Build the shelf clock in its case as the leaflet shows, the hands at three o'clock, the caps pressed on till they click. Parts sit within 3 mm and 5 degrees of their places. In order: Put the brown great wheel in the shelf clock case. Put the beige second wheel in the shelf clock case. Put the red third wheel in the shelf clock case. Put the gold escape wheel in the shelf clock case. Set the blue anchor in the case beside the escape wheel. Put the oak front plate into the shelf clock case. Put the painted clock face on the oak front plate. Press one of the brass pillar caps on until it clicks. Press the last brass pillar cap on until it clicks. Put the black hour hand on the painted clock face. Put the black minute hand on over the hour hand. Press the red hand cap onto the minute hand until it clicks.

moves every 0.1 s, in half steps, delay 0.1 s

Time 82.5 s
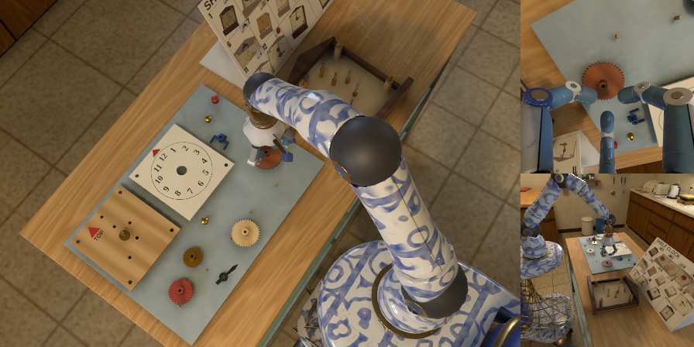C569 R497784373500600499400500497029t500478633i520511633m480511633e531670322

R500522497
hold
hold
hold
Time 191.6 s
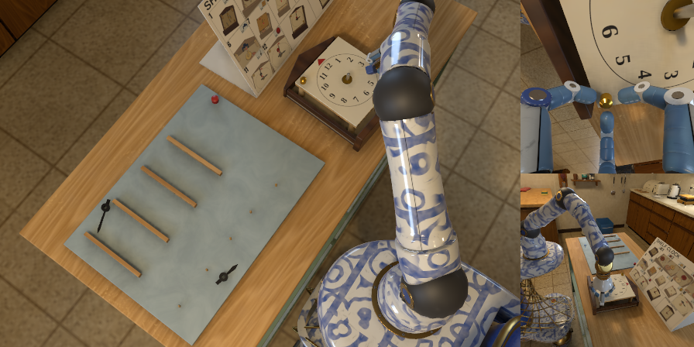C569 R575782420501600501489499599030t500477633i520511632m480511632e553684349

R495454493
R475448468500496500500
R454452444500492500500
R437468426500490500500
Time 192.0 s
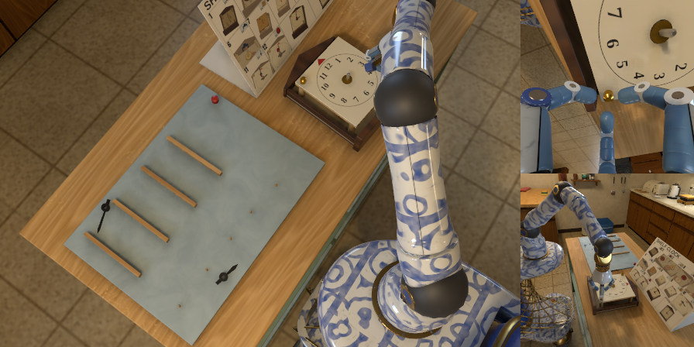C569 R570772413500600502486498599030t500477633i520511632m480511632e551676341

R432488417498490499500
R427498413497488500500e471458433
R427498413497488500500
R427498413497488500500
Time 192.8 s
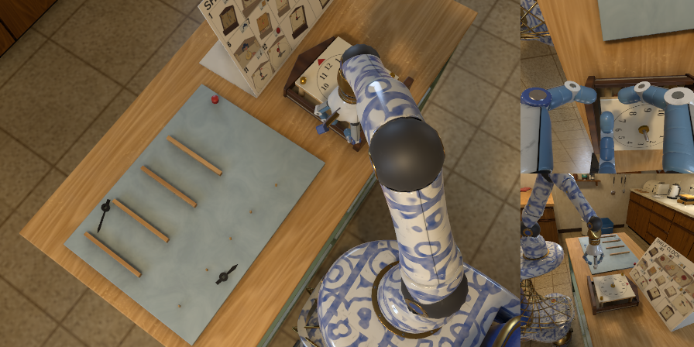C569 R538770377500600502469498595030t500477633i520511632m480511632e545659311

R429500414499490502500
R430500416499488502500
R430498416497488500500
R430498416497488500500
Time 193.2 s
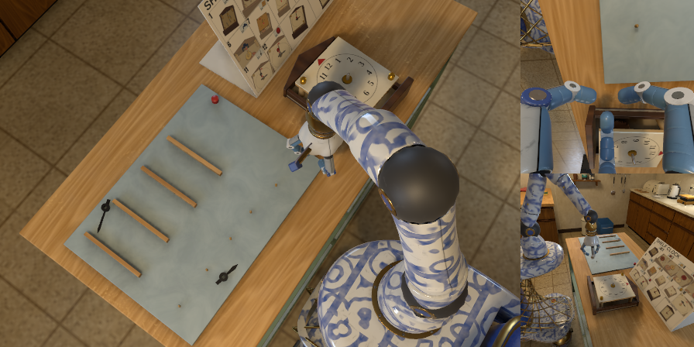C569 R522770358500600501462499592030t500477633i520511632m480511632e547655300

R429500417499488502500
R429500417499490502500
R430500416500490500500
R430500416500488500500
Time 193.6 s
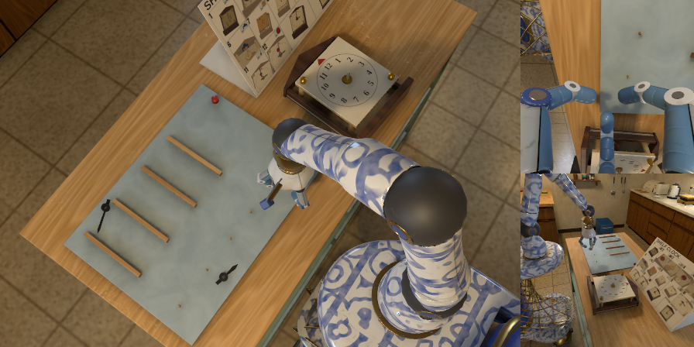C569 R506771340500600502454498589030t500477633i520511632m480511632e547654293

R429500414499488502500
R429500417497488500500
R429500417497488500500
R429504417499488502500e470510471
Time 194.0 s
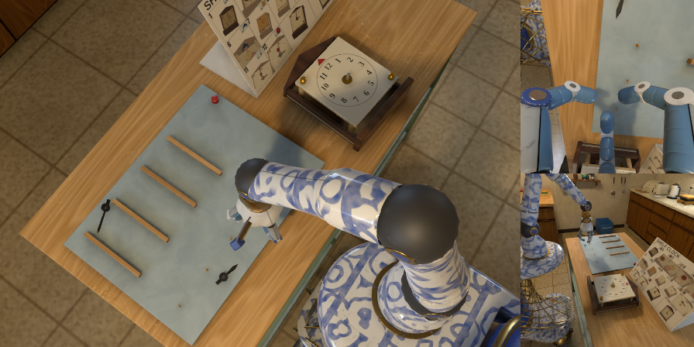C569 R490771321500600501446499584030t500477633i520511632m480511632e542655288

R429508417499488502500
R432524420499488502500
R440544429499490502500
R457568449499494502500
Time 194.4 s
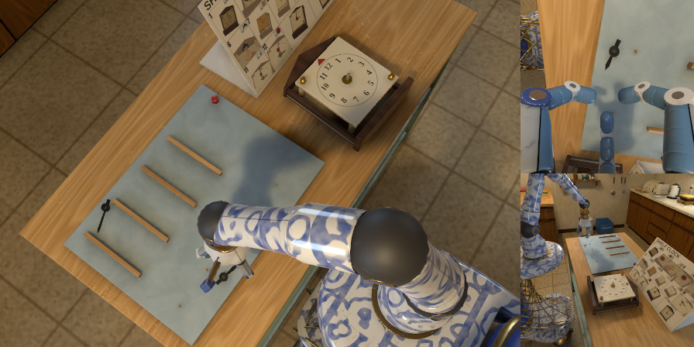C569 R475776304500600501439499579030t500477633i520511632m480511632e532659282

R477582472
R489572491
R497552500
R502526501
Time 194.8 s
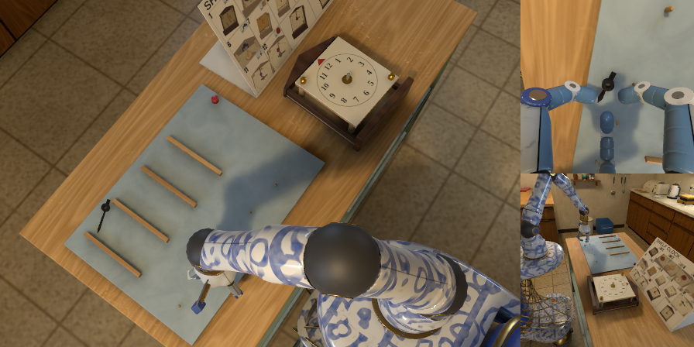C569 R471791300500600501438499579030t500477633i520511632m480511632e521666281

R503508503
hold
hold
R497512500
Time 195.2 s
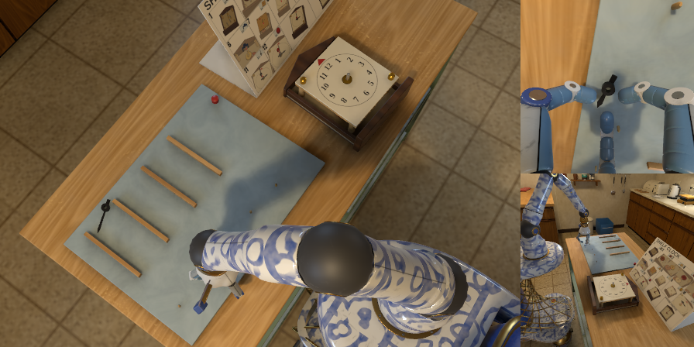C569 R472792300499600501438499579030t500477633i520511632m480511632e520667281

R496526499499500502500
R497530500
R500526500
R501516498
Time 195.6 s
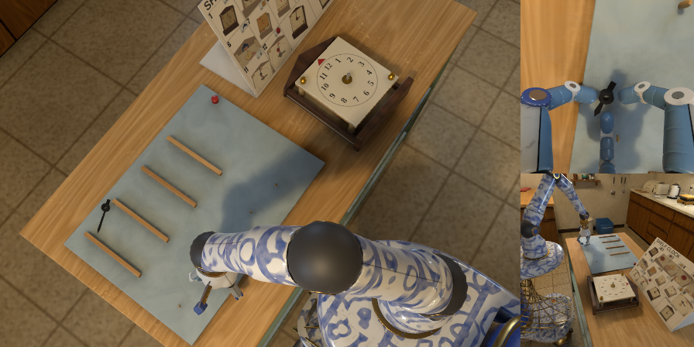C569 R471798300499600500438499579030t500477633i520511632m480511632e516670282

R500504500
hold
hold
Rt500504500i498499500m502499500
Rt500506500i496498500m504498500
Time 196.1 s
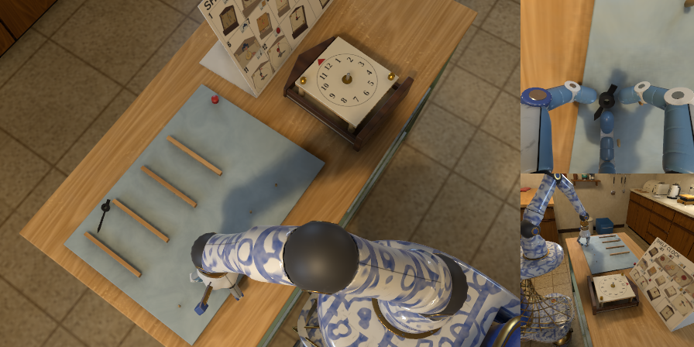C569 R471799300499600500438499579029t500477633i520511632m480511632e516670283

hold
Rt500504500i496498500m504498500
Rt500503500i496498500m504498500
Rt500503500i496498500m504498500
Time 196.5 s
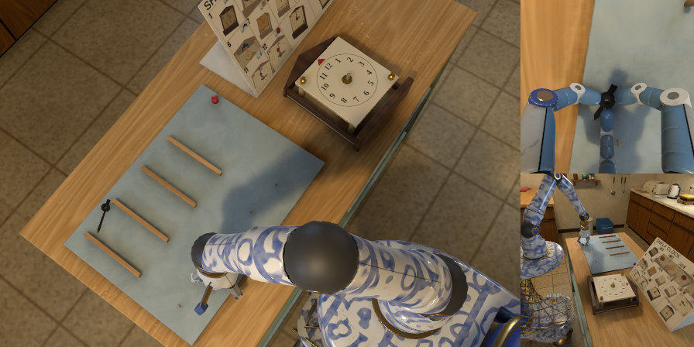C569 R471799300499600500438499579019t500484633i515509632m485509632e516670283

Rt500504500i496498500m504498500
Rt500499500i500499500m501500500
Rt500502498i496497497m504498497
Rm505497496
Rt500503498i495498497m505497497
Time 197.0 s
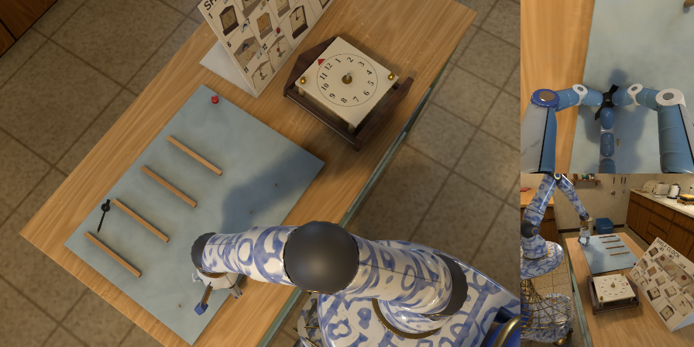C569 R471799300499600500438499579014t500485632i514507632m487508632e516670283

hold
Rt500503498i494498497
Rt500504498i493497496m506496496
Rm507496496
Rt500505497i492496495
R500492500i491496494m508495495
R500480500
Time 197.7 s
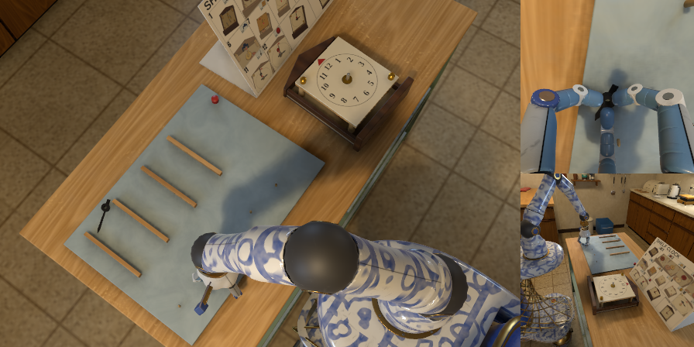C569 R471799300499600500438499579014t500486632i513507632m487507632e517670282

R500462500t500506496i490495493m510494493
R502444501
R505424510t500508495i489495492m511494492
R511412520
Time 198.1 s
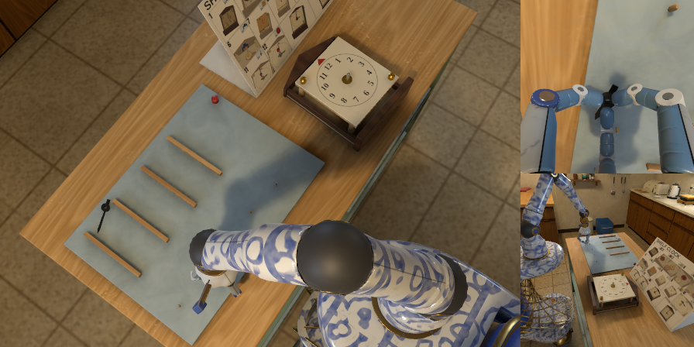C569 R471789300498600500438499579014t500486632i513507632m487507632e525664282

R524416539
R537430558501498498500
R548454576
R553474586500498497500
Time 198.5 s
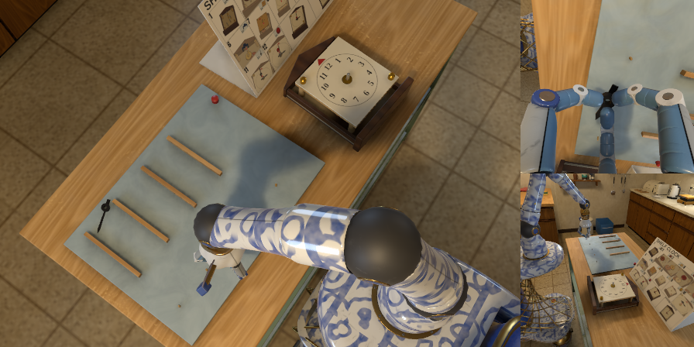C569 R478772310498600501438498578014t500486632i513507632m487507632e538657286

R554488590500496497500
R556498588
R556500588498498499500
R554500590
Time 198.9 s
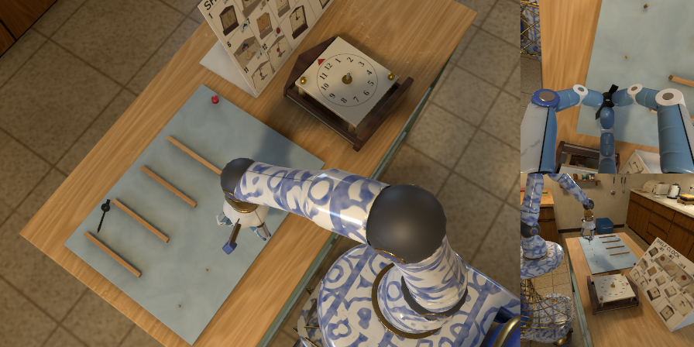C569 R490770329499600500436499577014t500486632i513507632m487507632e542656292

R556500591501498498500
R556500588501496498500e496506526
R556500588
R556500588501498498500
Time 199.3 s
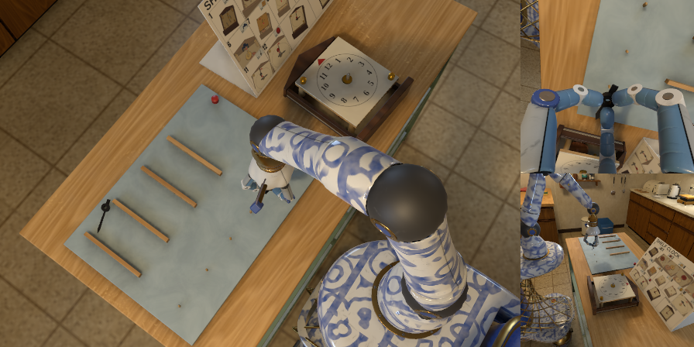C569 R503770349499600499434500575014t500486632i513507632m487507632e541657299

R556500588501498498500
R556500588501498498500
R554500590501498498500
R556500588501498498500
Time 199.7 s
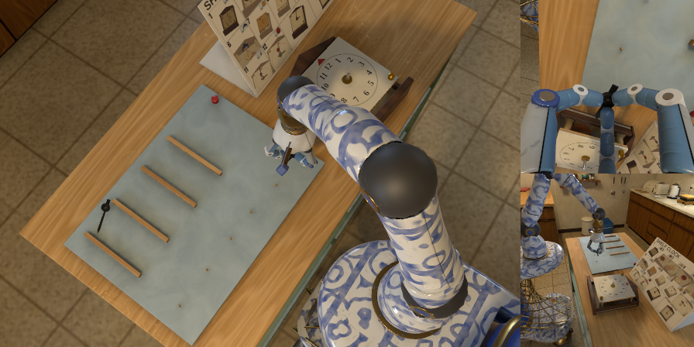C569 R516770368500600499433501574014t500486632i513507632m487507632e540660309

R556500588500498500500
R556500591500498500500
R556500591503498500500t500507496i488495492m511493492
R556500588503498500500
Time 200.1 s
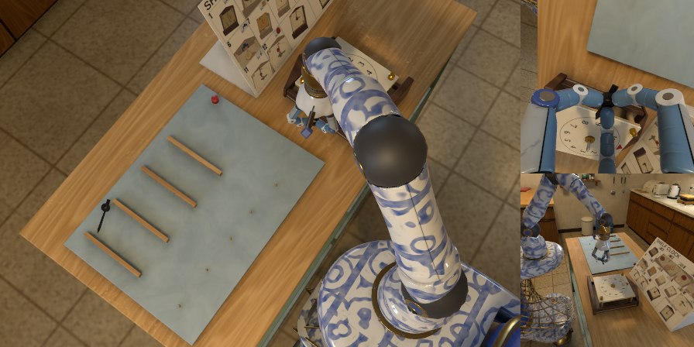C569 R529770388501600499432502573014t500486632i513507632m487507632e541666322

R556500588501496498500
R556502588
R553504586500498500500
R549508577502498501500
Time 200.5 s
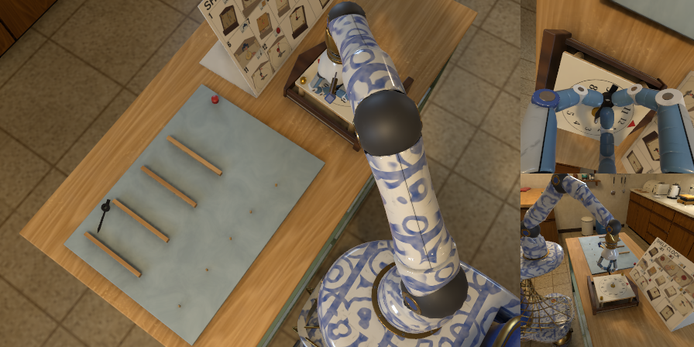C569 R541770407502600499430502571013t500486633i513507632m487507632e544675336

R535514557e507536543
R521516534
R508512515
R503504505
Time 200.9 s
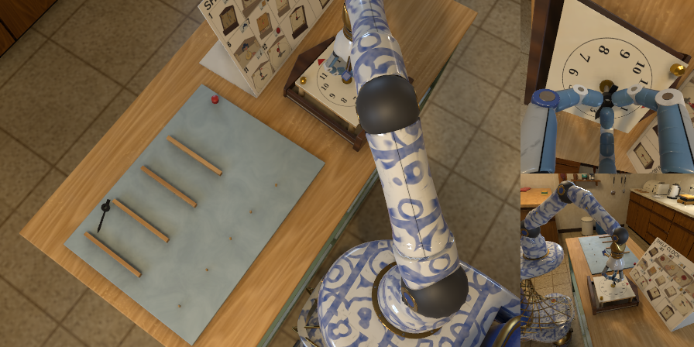C569 R548773418501600499429502571013t500486633i513507632m487507632e545681343

hold
hold
R498504499501500490500
R497510500499500483500
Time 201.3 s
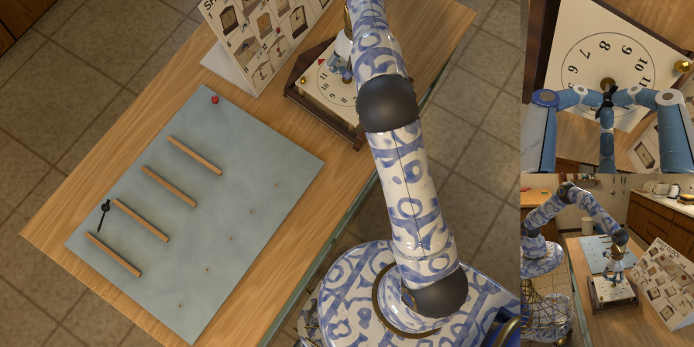C569 R549773418504600499429503571013t500486633i513507632m487507632e544681343

R496514502498500487500
R500518500
R501522498
R498528499
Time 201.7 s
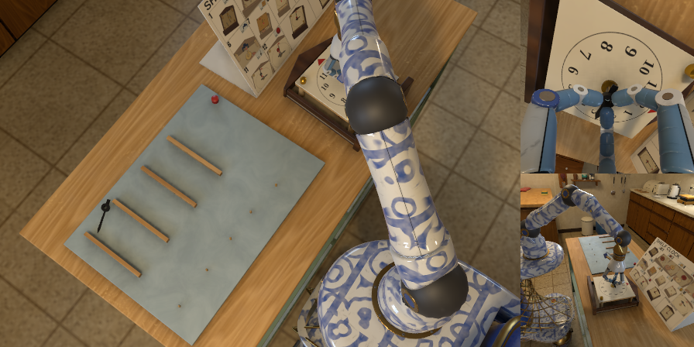C569 R548777418510600498430508571013t500486633i513507632m487507632e541684344

R500528500
R500520500
R500510500
hold
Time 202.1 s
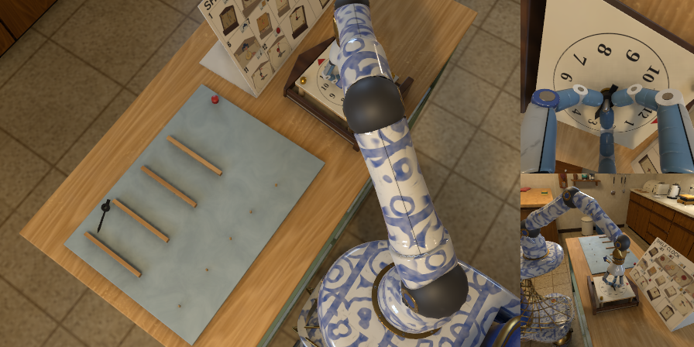C569 R548781419510600498430508571014t500485633i513507632m487507632e541686345

hold
Rt500504497i494498496m506497496
Rt500499500i499500500m501500500
Ri501500500m499500500
Rt500498500i502501500m498501500
Rt500497500i503502500m497502500
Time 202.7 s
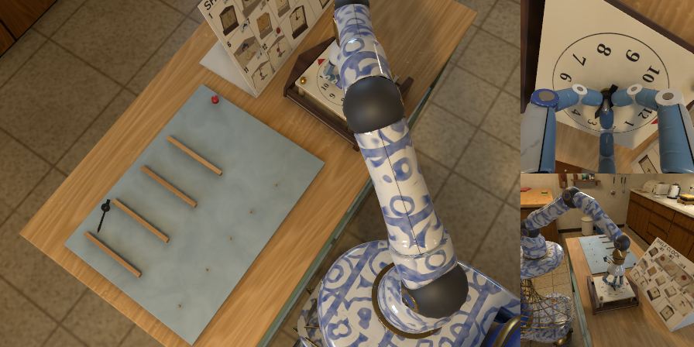C569 R548782419510600498430508571015t500484633i514507632m486507632e541686345

Rt500497500i503502500m497502500
Rt500494500i505503500m495504500
hold
hold
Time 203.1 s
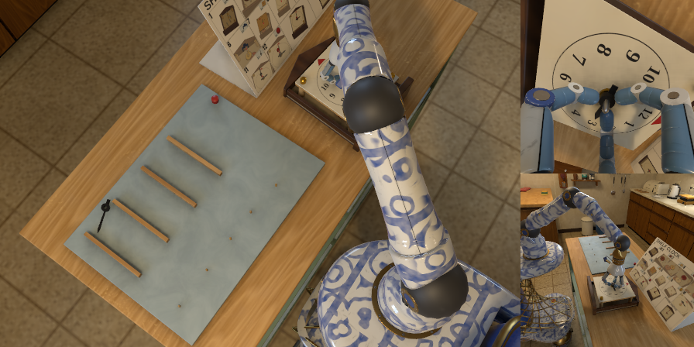C569 R548782419510600498430508571027t500478633i518510632m481511632e541686345

hold
Ri501501501
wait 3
R500482500
R500462500
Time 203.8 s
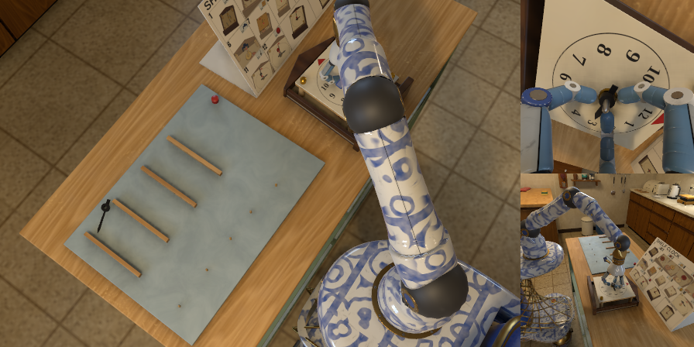C569 R548780419510600498430508571030t500477633i520511633m480511633e541685345

R500456500
R500464500
R500480500
R500492500
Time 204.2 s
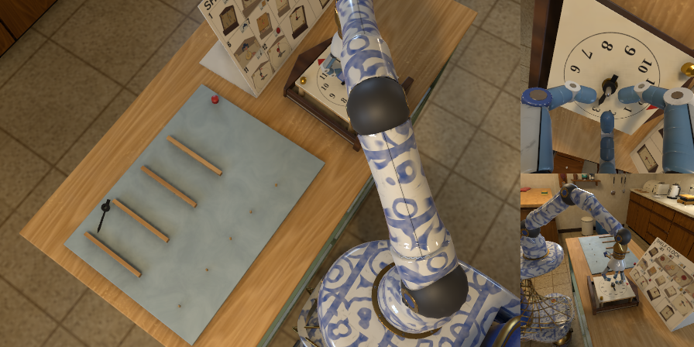C569 R548773418510600498430508571030t500477633i520511633m480511633e542682343

hold
hold
B500503500
B500511500
B501523500
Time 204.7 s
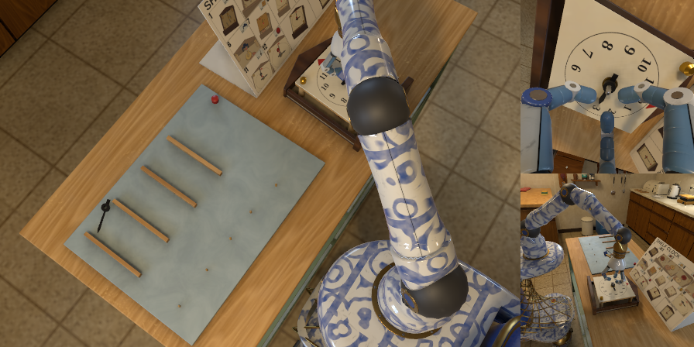C569 R548773418510600498430508571030t500477633i520511633m480511633e541682341

B501534500
B501542500
B501548500
B501552500
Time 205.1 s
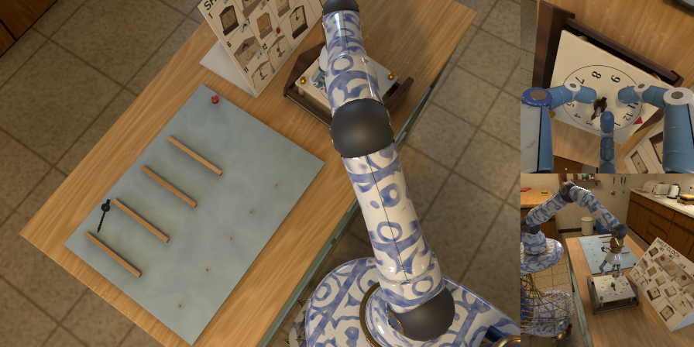C569 R539773405509600498430508571030t500477633i520511633m480511633e530682327

B501552500
B501550500
B500545500
B500536500
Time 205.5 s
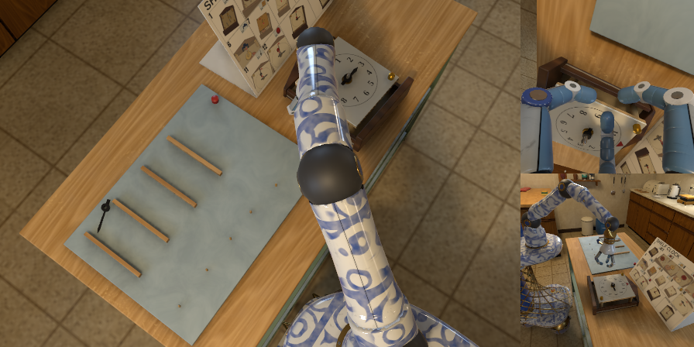C569 R525773387510600498430508571030t500477633i520511633m480511633e518682310

B501526500
B501515500
hold
hold
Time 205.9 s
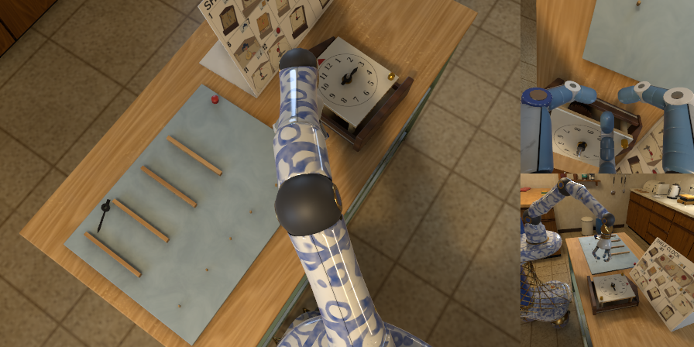C569 R519773379510600498430508571030t500477633i520511633m480511633e513682304

hold
hold
hold
hold
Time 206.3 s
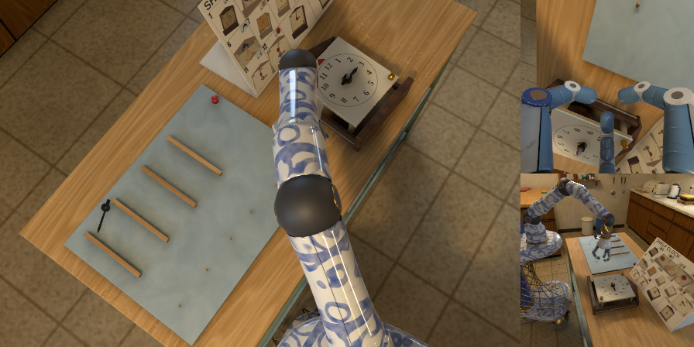C569 R520773379510600498430508571030t500477633i520511633m480511633e513682304

R480500493
R455498485500498503500
R429498475502498504500
R411498471502498504500
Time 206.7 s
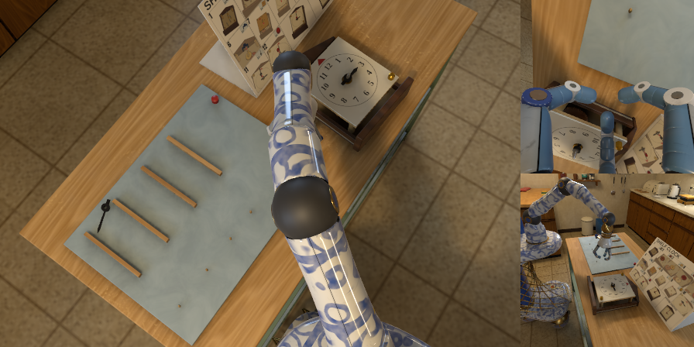C569 R513773377508600499429507570030t500477633i520511633m480511633e510681301

R401498467502496504500
R398498467503496505500
R397496466502496507500
R397498466502496507500
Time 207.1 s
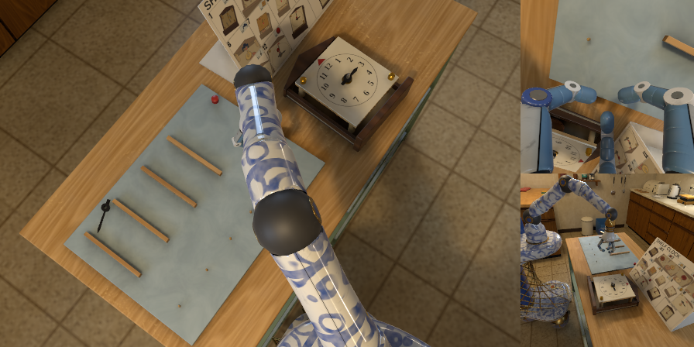C569 R491772370505600501427503569030t500477633i520511633m480511633e503680295

R397498466
R398498465503498505500
R400498466502496507500
R398498467502496507500
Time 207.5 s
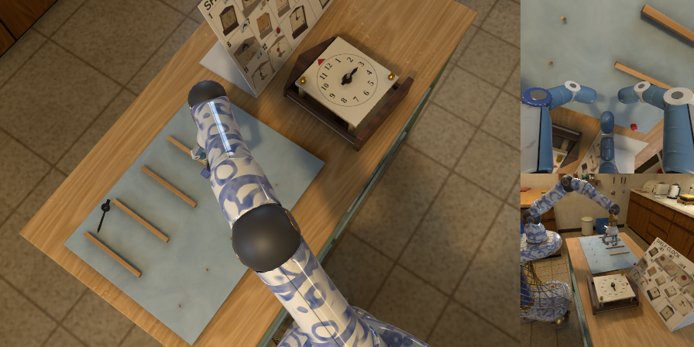C569 R468772363501600503426499567030t500477633i520511633m480511633e496681290

R398498467502496507500
R397498466503496505500
R398498467503496505500
R398500467503496505500e459532483
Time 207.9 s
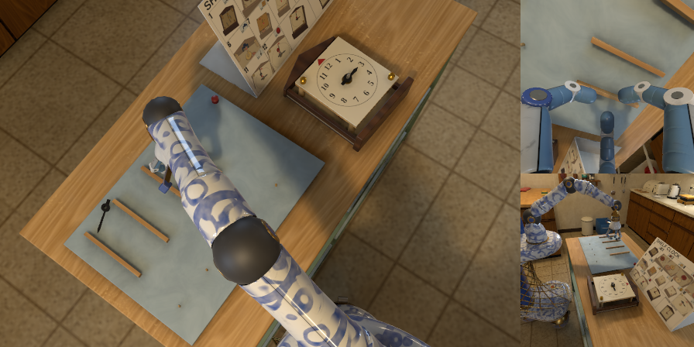C569 R445771356497600505424495565030t500477633i520511633m480511633e488686287

R398498467502496507500
R397498466502496507500
R400502469505496507500
R400510469505496507500
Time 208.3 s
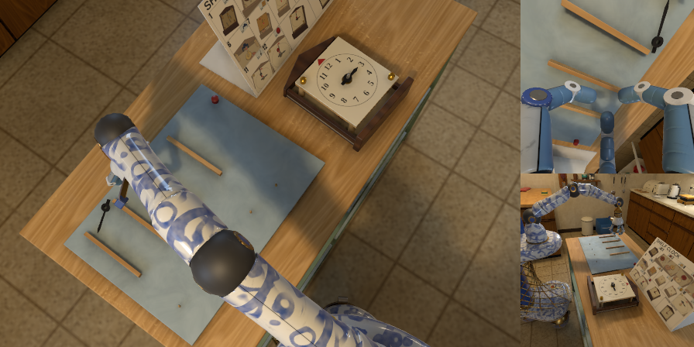C569 R423771349493600506422491562030t500477633i520511633m480511633e479696285

R403526468502498507500
R412544474502498507500
R438566483
R468582491
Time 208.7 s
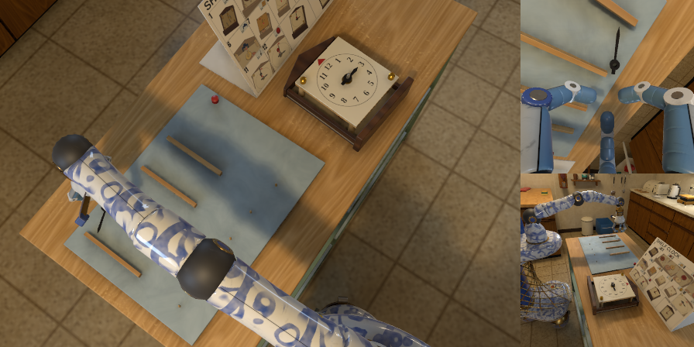C569 R402778342490599508421487560030t500477633i520511633m480511633e472715287

R487572499
R496550502
R500526500
hold
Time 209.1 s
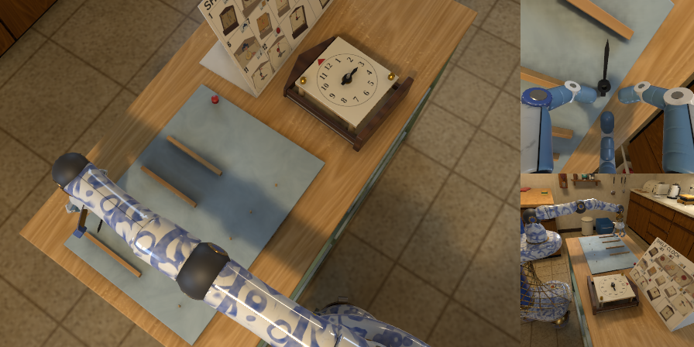C569 R400792342489599508421487560030t500477633i520511633m480511633e471722288

hold
hold
R500512503502500501500
R502526501502498501500
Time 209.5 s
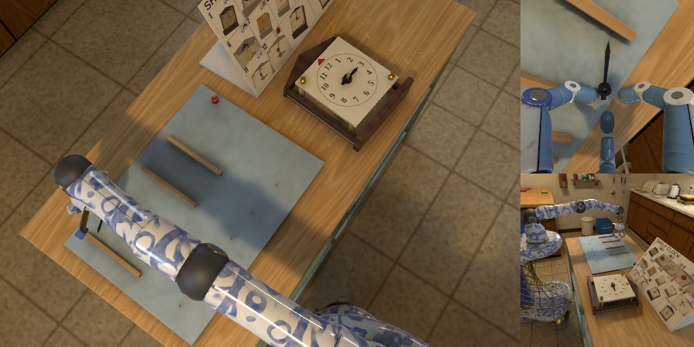C569 R400793342488599508421486560030t500477633i520511633m480511633e471721288

R500528500
R500524500
R502514501
hold
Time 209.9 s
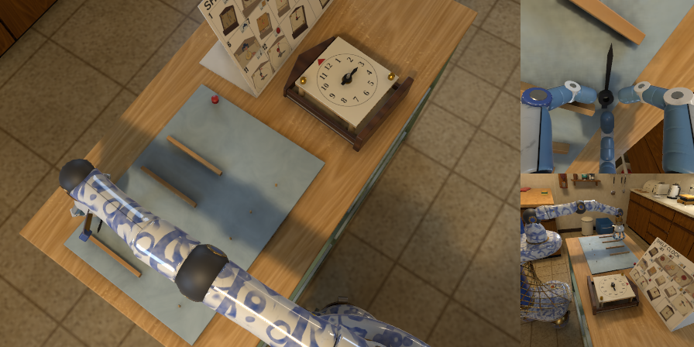C569 R400798342488599508421485559030t500477633i520511633m480511633e471723287

hold
hold
Rt500506500i495497500m504497500
R500500500
Ri495497500m504498500
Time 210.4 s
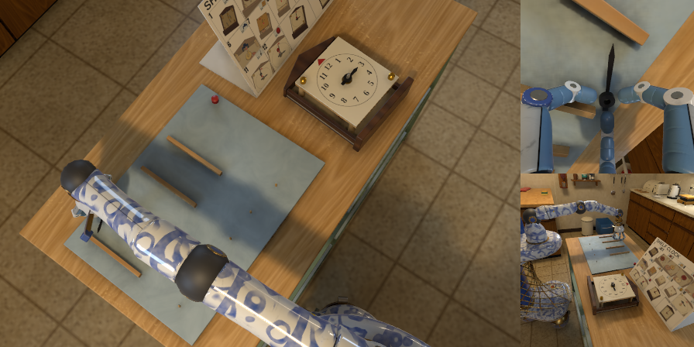C569 R400798342488599509421485559025t500480633i518510633m482510633e471723287

Rt500504500i495497500m504498500
Rt500504500i495497500m504498500
Rt500504500i495497500m504498500
Rt500500499i498499498m502499499
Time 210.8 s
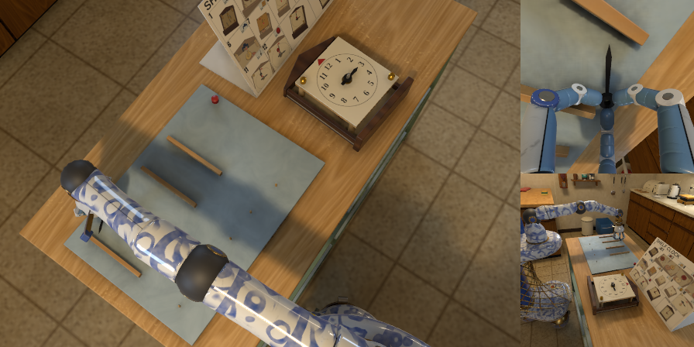C569 R400798342488599509421485559015t500485633i513507634m486508633e471723287

Rt500503497i495497495m505497496
hold
Ri496497497m504498497
Ri495497497
Rt500504497i494496496m505497496
Ri493496496m506496496
R500494500t500505497i493495495m507496496
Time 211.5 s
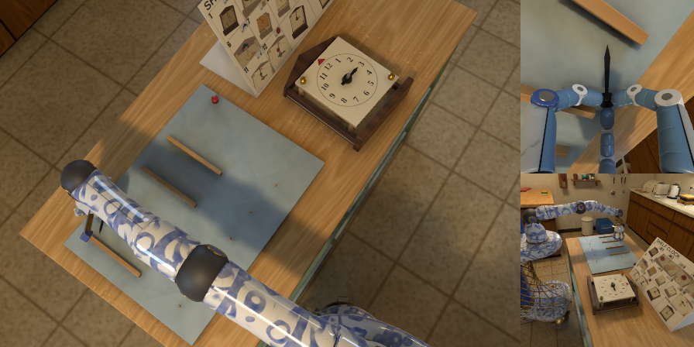C569 R400798342488599509421485559014t500485632i512507632m487508632e471723288

R500486500
R500468500
R502450501
R511436502500508500500
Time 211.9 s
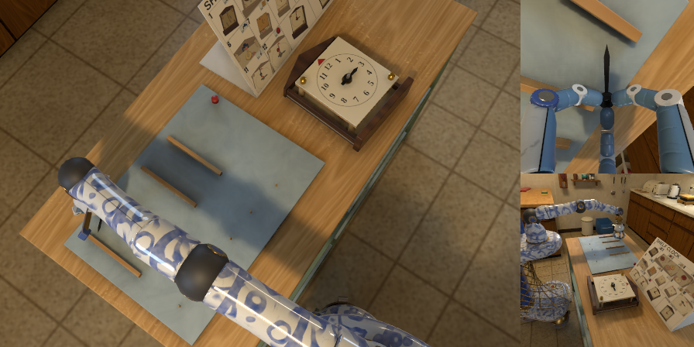C569 R400792342488599509421485559014t500485633i512507633m487508632e471720287

R531434503496518499500
R553438506494532498500i492495494m507495495
R572450509493546496500t500506496m508495494
R583458508491554495500t500507495i491494493e523426477
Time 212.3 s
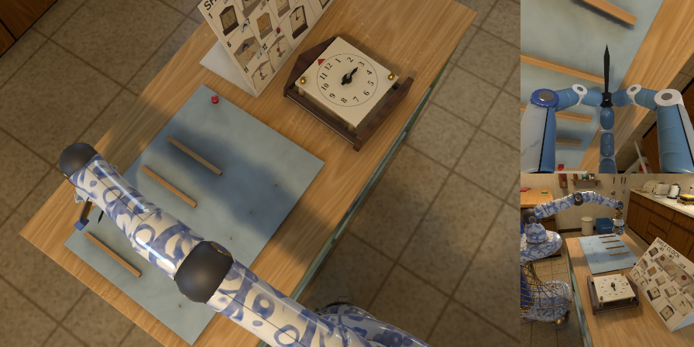C569 R411779343490599507437488577014t500485633i512507633m487507632e475702284

R587462510491556495500i490494493m510494493
R587468510493556496500
R589474511494558495500
R590478512492558493500
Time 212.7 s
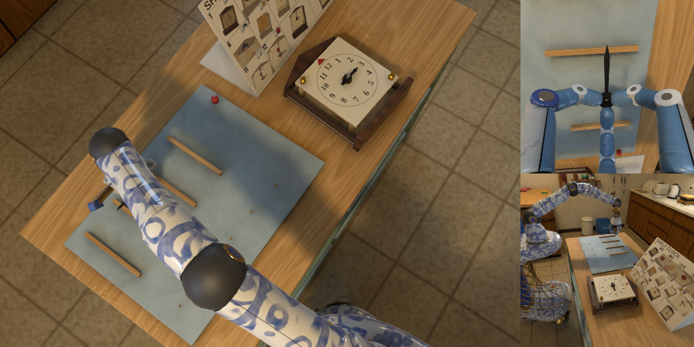C569 R430772345495600505474494597014t500485633i512507633m487507632e481689280

R592484513494556492500
R593492515495556490500
R593496512497558492500
R594500513497558492500
